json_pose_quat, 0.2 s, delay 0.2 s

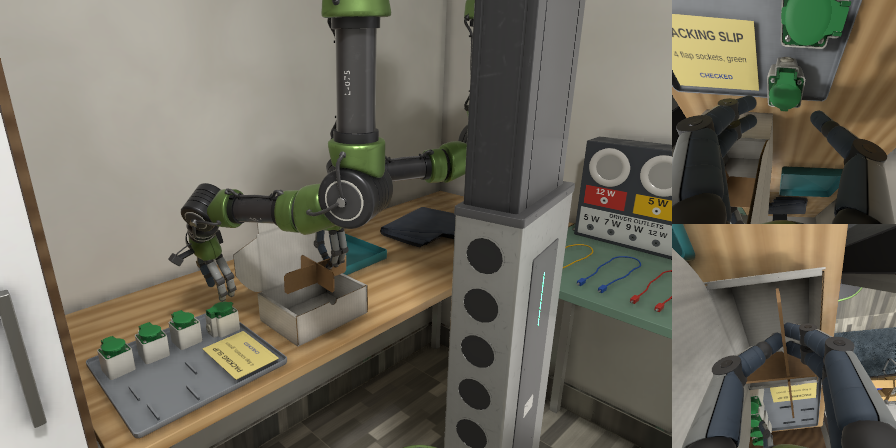R 314 24 140, -5 3 -100, -98 17 5, 0, tips 0 -8 145, 12 7 146, -12 7 146. L 464 250 120, -3 -17 -99, 98 -17 0, 60, tips 0 39 145, 12 -38 147, -12 -38 147. Base. Camera -439 856 653, 62 -70 -35, -76 -65 -3
{"right": {"position": [0.314, 0.024, 0.140], "rotation": [0.009, 0.644, -0.765, -0.025], "gripper": 0.000, "thumb": [0.000, -0.008, 0.145], "index": [0.012, 0.007, 0.146], "middle": [-0.012, 0.007, 0.146]}, "left": {"position": [0.464, 0.250, 0.120], "rotation": [0.055, 0.764, 0.640, -0.063], "gripper": 0.060, "thumb": [0.000, 0.039, 0.145], "index": [0.012, -0.038, 0.147], "middle": [-0.012, -0.038, 0.147]}, "base": [0.000, 0.000, 0.000]}

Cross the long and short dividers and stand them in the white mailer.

{"right": {"position": [0.328, 0.024, 0.086], "rotation": [0.013, 0.644, -0.765, -0.029], "thumb": [0.000, 0.004, 0.139], "index": [0.012, -0.005, 0.140], "middle": [-0.012, -0.007, 0.139]}, "left": {"position": [0.465, 0.250, 0.119], "thumb": [0.000, 0.039, 0.146], "index": [0.012, -0.037, 0.147]}}
